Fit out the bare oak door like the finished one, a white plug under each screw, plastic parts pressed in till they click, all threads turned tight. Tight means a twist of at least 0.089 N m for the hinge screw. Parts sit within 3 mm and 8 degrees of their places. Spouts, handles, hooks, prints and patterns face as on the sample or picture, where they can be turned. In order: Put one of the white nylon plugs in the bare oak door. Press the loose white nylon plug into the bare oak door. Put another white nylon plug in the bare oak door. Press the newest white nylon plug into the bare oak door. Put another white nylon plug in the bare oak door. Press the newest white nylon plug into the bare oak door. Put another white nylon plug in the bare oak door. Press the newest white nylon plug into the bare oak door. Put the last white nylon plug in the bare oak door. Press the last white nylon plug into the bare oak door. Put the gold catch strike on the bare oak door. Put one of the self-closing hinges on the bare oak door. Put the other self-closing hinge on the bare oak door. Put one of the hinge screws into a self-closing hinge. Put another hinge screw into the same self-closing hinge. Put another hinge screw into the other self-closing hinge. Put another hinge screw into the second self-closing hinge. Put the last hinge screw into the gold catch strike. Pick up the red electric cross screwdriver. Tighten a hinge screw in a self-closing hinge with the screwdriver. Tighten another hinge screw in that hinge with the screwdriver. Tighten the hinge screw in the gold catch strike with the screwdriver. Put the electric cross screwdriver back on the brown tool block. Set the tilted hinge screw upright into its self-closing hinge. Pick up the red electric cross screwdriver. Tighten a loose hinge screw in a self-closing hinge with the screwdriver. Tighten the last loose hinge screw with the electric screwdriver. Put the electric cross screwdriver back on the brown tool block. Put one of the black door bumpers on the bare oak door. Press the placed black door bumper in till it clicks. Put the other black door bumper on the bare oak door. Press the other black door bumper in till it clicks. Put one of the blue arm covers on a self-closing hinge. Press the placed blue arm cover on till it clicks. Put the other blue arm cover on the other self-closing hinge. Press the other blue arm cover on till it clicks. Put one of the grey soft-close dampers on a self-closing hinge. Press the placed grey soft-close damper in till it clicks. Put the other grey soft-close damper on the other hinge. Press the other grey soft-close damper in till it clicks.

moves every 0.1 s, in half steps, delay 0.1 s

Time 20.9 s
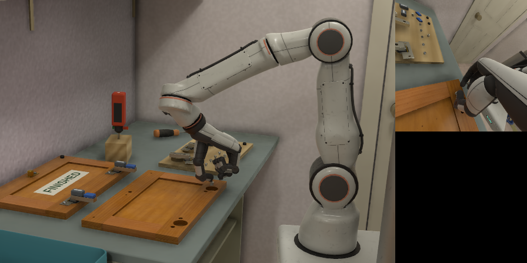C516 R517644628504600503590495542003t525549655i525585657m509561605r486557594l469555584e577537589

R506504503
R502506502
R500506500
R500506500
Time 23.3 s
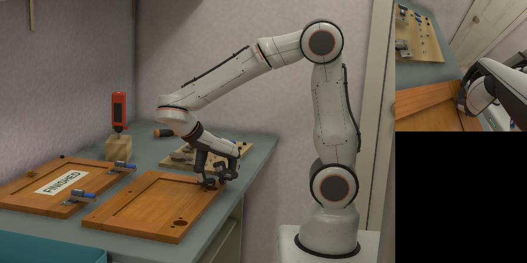C516 R517648629508600505590491542001t524551651i526584655m509561598r486558587l469557579e573538590

R502478500t500497502i500502501m500500508r500499507l501497505
R500476504r500499507l501497505
R503482506500500500500r500498504
Rr500500501l500501502
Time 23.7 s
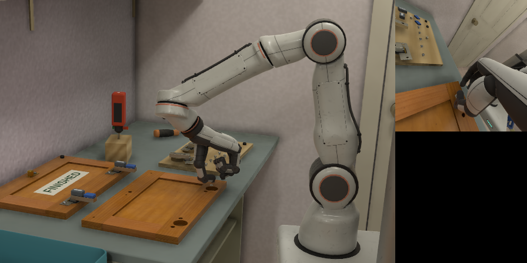C516 R518644629509599505590490542004t524548655i525586656m509561604r486557593l470555583e575538589

hold
R500500500
R502496504
R503492510500500502500
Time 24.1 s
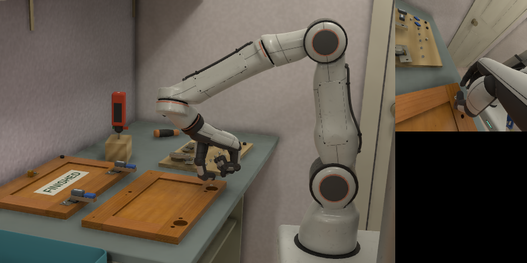C516 R518643630509599505590490542005t524547655i526586657m509561606r486557594l470555585e575538589

R507492530498498504500
R511496553497498506500
R517500581495498510500
R520500599493498513500
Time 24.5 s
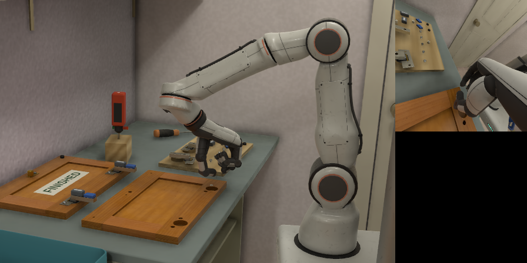C516 R519641636506600503590493543005t524547655i526586657m509561606r486557594l470555585e577537590

R523498608493496513500
R523498610495496512500
R523498610497496514500
R523498608497496514500
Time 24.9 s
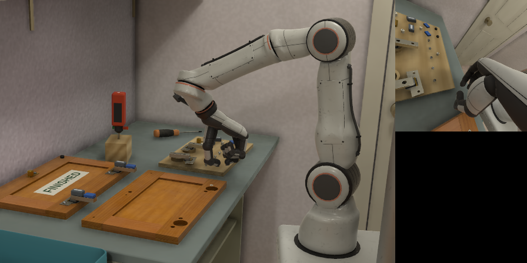C516 R523642658497600496589505545005t524547655i526586657m509561606r486557594l470555585e579537592

R523498608497496512500
R521500609497496512500
R518500595499498512500
R517500577499498510500
